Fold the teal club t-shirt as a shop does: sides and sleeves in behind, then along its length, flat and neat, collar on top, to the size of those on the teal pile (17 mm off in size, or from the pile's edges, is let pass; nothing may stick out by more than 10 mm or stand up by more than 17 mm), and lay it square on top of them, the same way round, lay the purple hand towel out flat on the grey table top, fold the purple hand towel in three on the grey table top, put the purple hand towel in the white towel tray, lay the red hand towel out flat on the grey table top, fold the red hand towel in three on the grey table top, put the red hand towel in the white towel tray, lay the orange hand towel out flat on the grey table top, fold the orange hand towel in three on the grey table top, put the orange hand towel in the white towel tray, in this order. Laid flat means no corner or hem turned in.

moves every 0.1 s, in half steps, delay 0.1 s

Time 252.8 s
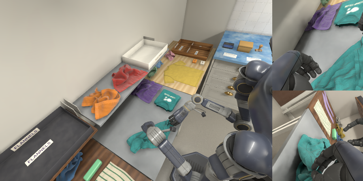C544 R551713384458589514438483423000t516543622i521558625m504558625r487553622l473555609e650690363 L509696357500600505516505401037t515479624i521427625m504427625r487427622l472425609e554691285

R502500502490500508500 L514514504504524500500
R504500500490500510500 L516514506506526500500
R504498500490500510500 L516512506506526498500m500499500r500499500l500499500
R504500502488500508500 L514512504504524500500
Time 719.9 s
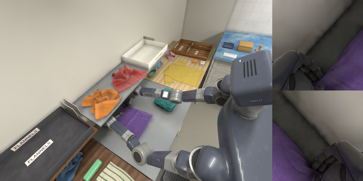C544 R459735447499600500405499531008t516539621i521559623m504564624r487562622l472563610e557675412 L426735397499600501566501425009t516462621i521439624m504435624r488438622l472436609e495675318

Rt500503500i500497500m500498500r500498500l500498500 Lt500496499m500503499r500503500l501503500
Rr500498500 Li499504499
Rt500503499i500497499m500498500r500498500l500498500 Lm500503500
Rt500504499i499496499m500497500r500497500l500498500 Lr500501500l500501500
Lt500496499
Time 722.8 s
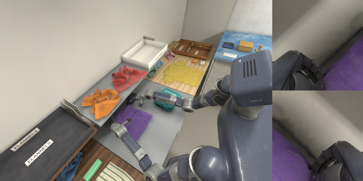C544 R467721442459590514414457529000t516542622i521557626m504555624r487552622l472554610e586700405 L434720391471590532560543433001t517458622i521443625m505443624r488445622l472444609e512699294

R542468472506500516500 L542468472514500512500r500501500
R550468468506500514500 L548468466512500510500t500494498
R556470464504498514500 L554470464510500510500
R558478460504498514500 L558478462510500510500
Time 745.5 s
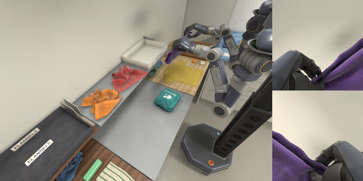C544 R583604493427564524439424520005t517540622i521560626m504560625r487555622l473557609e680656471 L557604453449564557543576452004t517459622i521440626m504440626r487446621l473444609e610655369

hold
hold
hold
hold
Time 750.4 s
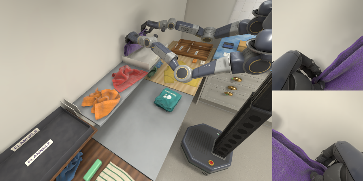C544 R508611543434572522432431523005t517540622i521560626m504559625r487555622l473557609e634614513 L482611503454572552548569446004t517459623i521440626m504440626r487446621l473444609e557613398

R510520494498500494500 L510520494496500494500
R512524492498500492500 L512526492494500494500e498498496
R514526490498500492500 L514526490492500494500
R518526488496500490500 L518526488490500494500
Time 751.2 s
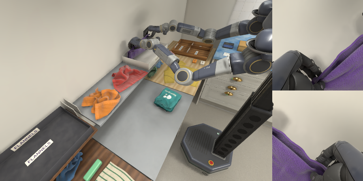C544 R515623539446582518422443526005t517540623i521560626m504559624r487555622l473557609e638618513 L489623499463582542555557438004t517460623i521440625m504441625r487446621l473444609e558617394

R526526482494500486500t500513495 L526526484488500490500
R524526482494500486500 L524524484488500490500
R524526484496500486500 L524526484488500490500m500505498
R524526484496500486500 L524526484488500490500
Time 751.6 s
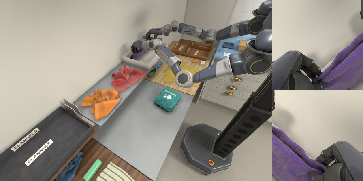C544 R520629535455588515416453528005t517539623i521560626m504559624r487555622l473557609e640620513 L494629495469588535559547434005t517460623i521440625m504441625r487446621l473444609e559619392

R524526484494500486500 L522524484488500490500
R522524486494500484500 L522524486488500490500r500501500
R520524488494500484500 L520526486488500488500
R518524488496500484500 L520526488488500488500
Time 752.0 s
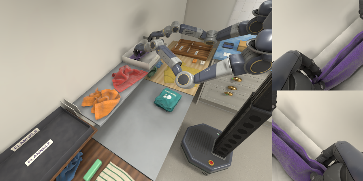C544 R525635532466593511412464530005t517539623i521560625m504559624r487555622l473557609e641621513 L498635492476593527562536430004t517460623i521441625m504441625r487447621l473444609e559620392

R518524488496500484500 L518524488488500490500
R516524488494500484500 L516524488486500490500
R516522488494500484500 L516522490488500490500i499510497
R512512494 L510512494492500494500
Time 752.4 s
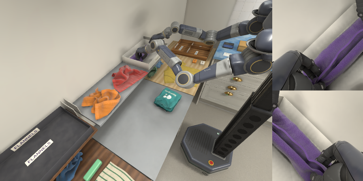C544 R528641530477597507408476531005t517539623i521559625m504559624r487555622l473557609e640620513 L502641490484597518565524428004t517461623i521441625m504442625r487447621l473444609e559619393

hold
Lm501505498
Ll500501500
R502500498500500498500 L502500496t500485494
R504504496498500494500l500499500 L504502496498500496500e494488502
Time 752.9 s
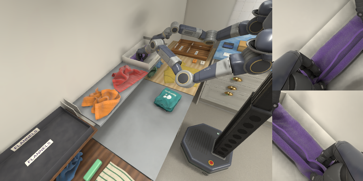C544 R529642530479597507408478531005t517539623i521559625m504559624r487555622l473557609e639620513 L502642490485597517565522427004t517461623i521441625m504442625r487447621l473445609e559619393

R508506494498500492500 L508506494494500494500
R508506494496500490500 L508508494492500492500
R508506494496500490500 L510508494492500492500
R506502498498500494500 L506504496494500496500
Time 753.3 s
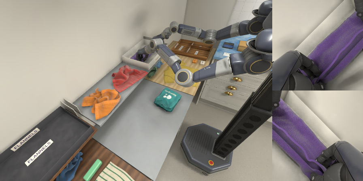C544 R530644529486599505406485531005t517539623i521559625m504559624r487555622l472556609e638619513 L504644489490599512566515426004t517461623i521441625m504442625r487447621l473445609e558617394

hold
R504500498
hold
Rt500514495
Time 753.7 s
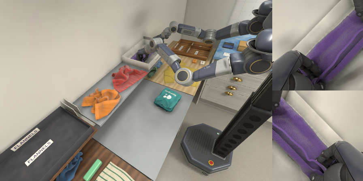C544 R530644528487599504406486532005t517539623i521559625m504559624r487555622l472556609e638618513 L504644489491599511566514426004t517461623i521441625m504442625r487447621l473445609e558616394

R504498500500500498500t500513496i500491497m500497500 L504500498498500498500t499489497i500508498m500503499r500499500l500498500
R504498498500500496500t500512496i500492497 L504500496t498500500i500501499m500499500r500494500l500494500
R504498498498500496500t500508497i500494498m500498500r500501500l500502501 L504500496496500498500t498506501i500498500m500497500r500491500l499491500
R504500496498500496500t499499499i500500499m500502500r500505500l500506501 L506498496496500496500t497507501i500497500m500497500l500493500
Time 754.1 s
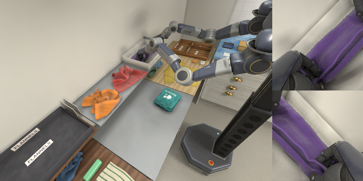C544 R531644528489599504406488532005t517538623i521559625m504558625r487555622l472557609e637618513 L504644488492599509566512426008t517463624i521440625m504440625r487442621l472440609e558616395

R506498496498500496500t498491501i500505500m500507501r501508499l499510500 L506498498496500496500t497511500i500494500m499493500r500492500l500492500
R506496496498500496500i500504500m500505500r500507499l500506500 L506498498t498507500i499496500m499495500r500497500l500497500
R506496496498500496500t498488501i500508500m501509500r500509500l501508500 L506496496498500498500t500506499i499492499m499491500r500494500l500494500
R506496494500500496500t499494500i500505500m500504500r500505500l501505500 L506494494496500496500t501502500
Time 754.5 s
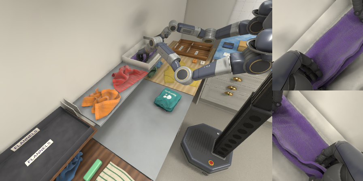C544 R532644528492600502406492532021t515529624i521565625m504565625r487564621l472566610e636617513 L505644488494600506566509426024t514473624i521434625m504434625r487435621l472433609e557615395

R508494492500500496500t500494500i500506500m500506500r500507500l500507500 L508492494496500496500t501504500i500491500m500491500r500494500l500494500
R508492492498498496500m500503500r500504500 L510492494496500498500t500505500i500495500m501496500r500495500l500495500
R510490494498500496500t500495500i500505500m500505500r500506500l500506500 L510492494496500498500t500505500r500495500l500495500
R510488494498500496500 L510488494498500498500t500504500i500499500l500496500
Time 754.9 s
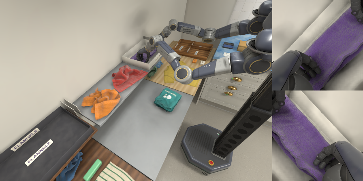C544 R533642527495600502405495532033t515523624i521571625m504571625r487571621l472573610e636616513 L507643487497600503567505425037t515478624i520426625m504426625r487428621l472426609e557613396

R510482494500500500500t500497500r500503500 L510480494502500500500
R510472494502500506500t500498500i500502500m500502500r500502500l500502500e508496508 L510472494506500504500t500502500m500499500r500498500
R510464492504500508500e510496510 L510466492506500506500
R512460492504500510500e510500508 L512460492506500506500l500499500
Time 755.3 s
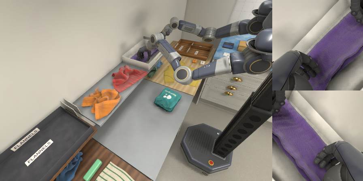C544 R535637526492600503405492532039t515520624i521574625m504574625r487575621l473577610e637615515 L508637486494600506566508426040t515480624i520426625m504426625r487425621l472424609e556614394

R514458492504500514500e514506508 L512458490510500510500
R514458492506500518500t500499500l500501500 L514458490514500512500
R516456490508500520500 L516456490516500514500
R518454490506500520500i500501500m500501500r500501500 L516454488516500514500t500501500i501499500m500499500
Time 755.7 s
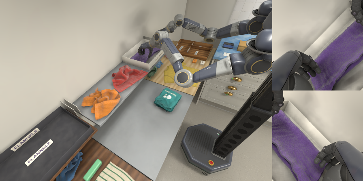C544 R537628524480598507407478531040t515519624i521575625m504575625r487575621l473577610e642618516 L511628485486598516565521427040t515481624i520426625m504426625r487425621l472423609e556616389

R518454488506500520500 L516454486516500514500
R518456488506500518500 L516454488516502514500
R512472492504500510500 L512472492
L506490496502500502500
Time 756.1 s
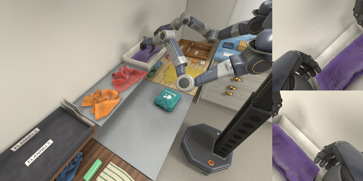C544 R540619523468594511411466530042t515519624i521575625m504576625r487576621l473578610e646621517 L513619483477594526562534429042t515481624i521425625m504425625r487425621l472423609e557619385

hold
hold
R502498498
hold
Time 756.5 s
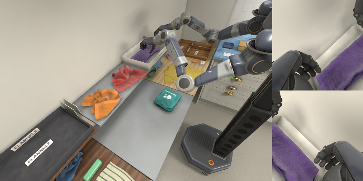C544 R539619523468594511411466530042t515519624i521575625m504576625r487576621l473578610e646621517 L513619483477594525562534430042t515481624i521425625m504425625r487425621l472423609e557619385

R504496498500500502500 B500502500
B500509500
B499519500
B498529500
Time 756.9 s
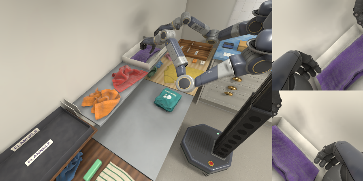C544 R538619521467594510411465530042t515519624i521575625m504576625r487576621l473578610e644621513 L512619481477594525562534429042t515481624i521425625m504425625r487425621l472423609e555619382

B498538500
B498546501
L498500492 B498552501
B498556501
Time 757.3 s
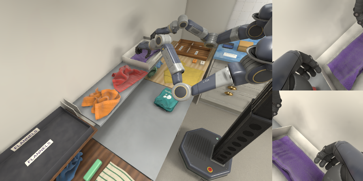C544 R527619502467594511411465530042t515519624i521575625m504576625r487576621l473578610e634621497 L501619462477594525562534430042t515481624i521425625m504425625r487425621l472423609e545620364

B497559500
B497561500
B497562500
B497560501
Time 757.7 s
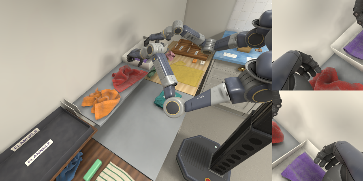C544 R514619480467594511411465530042t515519624i521575625m504576625r487576621l473578610e620621473 L487619439477594525562534430042t515481624i521425625m504425625r487425621l472423609e532619341

B497557501
R502500498 B498553501
B498547500
B498539500
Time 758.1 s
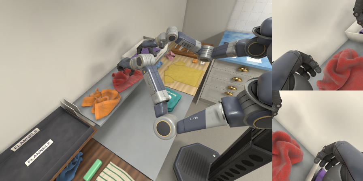C544 R500619458467594511411466529042t515519624i521575625m504576625r487576621l473578610e608621453 L474619417477594526563534430042t515481624i521425625m504425625r487425621l472423609e520619321

B498530500
B499521500
B500512500
hold
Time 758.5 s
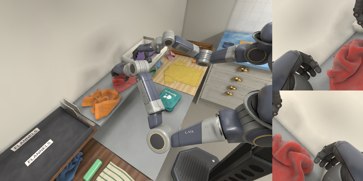C544 R496619449467594511411465529042t515519624i521575625m504576625r487576621l473578610e603621444 L469619409477594526563534430042t515481624i521425625m504425625r487425621l472423609e515619312

hold
hold
hold
hold
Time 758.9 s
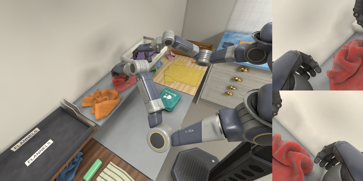C544 R496619451467594511411466530042t515519624i521575625m504576625r487576621l473578610e603621444 L470619410477594525562534430042t515481624i521425625m504425625r487425621l472423609e515619312

hold
hold
hold
hold
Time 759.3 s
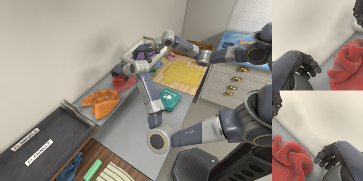C544 R496619449467594511411466529042t515519624i521575625m504576625r487576621l473578610e603621444 L469619409477594525563534430042t515481624i521425625m504425625r487425621l472423609e515619312

R512514496502500504500t500499500l500501500 L504512498t500503500i500497500m500497500r500497500l500496500
R522528492502502508500t500498500i500501500m500501500r500501500 L506524494498500498500t500505500i500495500m500495500r500495500l500495500
R526534490502502508500 L506530492t500505500i500495500m500495500r500494500l500495500
R524532490504502508500r500501500l500501500 L504528492t500504500l500497500
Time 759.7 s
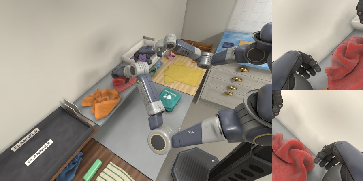C544 R499624449463592512413461530044t515517624i521576625m504576625r487576621l472578610e608628442 L470624409478594524563533430050t515486624i521421625m504420625r487420621l472418609e516622311

R520530492504502508500r500501500 L504528494498500500500t500505500i500495500m500496500r500495500l501496500
R518530492502502508500i500501500m500501500r500501500l500501500 L504528496498500498500i499497500r500497500
R518532492502502508500 L504528496t500505500i499494500m500495500r500495500l500495500
R518530492504502508500t500499500m500501500r500501500l500501500 L504528494498500498500i500497500r500497500l500497500
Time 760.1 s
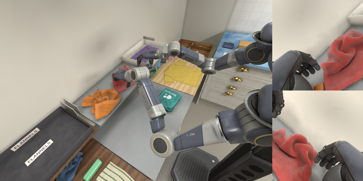C544 R503631447458589515416455530045t515517624i521577625m504577625r487577621l472579610e615636437 L470630408479595523563531429060t514491624i521416625m504416625r487415621l473413609e518625310

R516528494504502508500 L504526494t501506500i500494500m500494500r500494500l500497500
R516528494504502510500t501498500i500501500m500501500r500501500l500501500 L504526494t501503500i500497500m500497500r500497500l500498499
R514530494502500510500 L504524496498500500500t500506500i500494500m500494500r500494500l500495498
R512528494502500508500i500501500m500501500r500501500l500501500 L504524496498500498500t500503500i500497500m500497500r500497500l500495498
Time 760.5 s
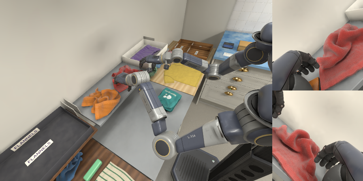C544 R505637446452586518420449530047t515516624i521578625m504578625r487578621l472580610e621643430 L471636407480595522563530429070t515496624i521410625m504410625r487410621l473411609e520628309

R510528496504502508500t500499500 L504526496498500498500t500506500i500494500m500494500r500494500l500493497
R508528498504502508500i500501500m500501500r500501500l500501500 L502526496498500498500t500503500i500497500m500497500r500497500l499495498
R506526498502502508500r500501500 L502524498t500506500i500494500m500494500r500494500l499493497e500502496
R504526496502502508500 L502522498t500503500i500497500m500497500r500497500
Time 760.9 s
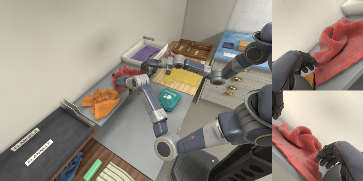C544 R507644446446582521424442530049t515515624i521579625m504579625r487579621l472581610e626648423 L471643407481596521564528428085t515503624i521403625m504403625r487403621l473406607e521630308

R504526496502502508500e514510480 L502524496t500504500i500497500m500496500r500497500l499494497
R504526498504500506500 L504526496t500503500i500498500r500498500l499494497
R502528500504500506500 L504526498t500502500m500498500l499495498
R502528500502500506500 L502524500t500501500i500499500m500498500r501498500l499495498
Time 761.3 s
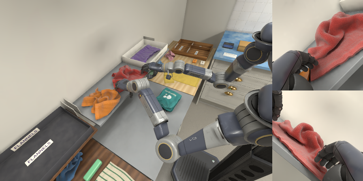C544 R507651446442579523427438529049t515515624i521579625m504579625r487580621l472581610e629651418 L471649406481596521564528428091t515506624i521400625m504401625r487400621l472402606e523632307

R502520498502500506500 L502520498
R502514498502500504500 L504514498t500498500i500502500m500501500r500501500l500501500
R504508498502500504500 L504510496502500502500t500494501i500504501m500503500r500507500l500505502
R504506498502500504500 L506508494506500506500t500496500m500504500r500503500l500501501
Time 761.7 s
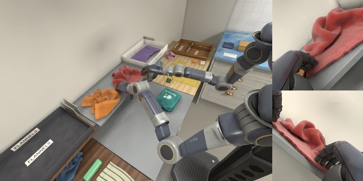C544 R507653446440576524429435528050t515515624i521580625m504580625r487580621l472581610e631652415 L471651406480596522563530429089t515504625i521400625m504399625r488402622l472403606e525634306

R502504498502500504500i499499500 L508508492508500508500t500497501i500504501m500502501r500505500l500503502
R502504498500500504500m501497500 L510508492510500508500t500494501i500506501m500503501
R502504498500500504500 L512508490510500506500t500498499i500505500m500506500r500502500l500501501
R504504498i500499500m500499500r500499500l500499500 L512506488508500506500i500505500m500505500r500503500l500502501
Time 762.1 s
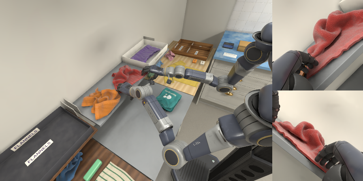C544 R507653446437573524432432527050t515515624i521580625m504580625r487580621l472581610e632653412 L473652405474592529561539431081t515498625i521403625m504402625r488406621l472405607e531639303

R504504498502500502500t500505500i500497500m500499500r500495500l500496500 L514506490508500508500t500500499i500505500m500505500
R504502496502500504500t500501500i501500500m500499500r500499500l500499500 L514506490508500508500t500496500i500506500m500505500r500504500l500504501
R504502496t500504500i500497500m500498500r500496500l500497500 L512504490508500508500i500506500m500505500
R504502498500500504500t500499500i500499500m500499500r500501500l500501500 L512504490510500508500t500495500i500506500m500505500r500504500l500504501
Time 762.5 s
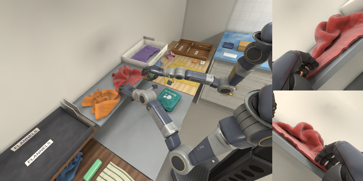C544 R507653445435572525433430526048t515517624i521580625m504581626r487577621l472579610e633653411 L475653403468588535558547434074t515496624i521408625m504406625r488410621l472409608e537644300

R504504498502500504500t500498500i500497500m500497499r500501500l500502499 L512506492510500510500i500506500m500505500
R506504498502500504500m500496499r500502500 L510506492512500510500t500496500i500507500m500505500r500504500l500503501
Ri500497500 L510504492514500510500m500505500r500503500
R504502498500500504500t500501500i500499500m500499500r500499500l500499500 L510504492514500512500t500495500i500507500m500505500r500505500l500504500
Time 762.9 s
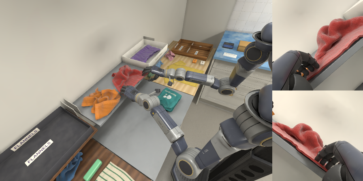C544 R507653445432569526436428525049t515516624i521580625m504580625r487579621l472581609e633654409 L477653402462582544554558439065t515492624i521413625m504411625r488414621l472413609e546649297

R504504496502500504500t500505500i500498500m500499500r500496500l500496500 L510504492512500512500m500505500
R506504496502500504500t500501500m500498500r500499500l500500501 L510504492512500512500t500496500i500507500m500505500r500504500l500504500
Rt500503500i500497500m500498500r500496500l500497500 L510504492514500512500t500497500m500505500
R504504496502500502500t500498500m500497500r500501500l500501500 L510504492514500512500t500496500i500506500m500505500r500504500l500504500
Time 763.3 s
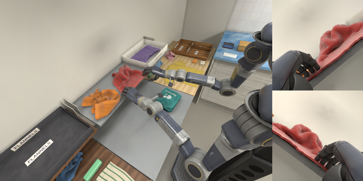C544 R508654445430566527438425524046t515518624i521579625m504580625r487576622l472578609e634654406 L478654401454571552547570446054t515487624i521418625m504417625r488419621l472418609e555652296

R506504496502500504500 L508504492514500512500m500505500
R506504496500500504500i500497500m500497500 L508506494512500510500m500505500
Ri500497500m500496500 L506504496508500506500t500497500i500502500m500501500r500503500l500503500
Ri500496500 Lt500493499i500505500m500502499r500504500
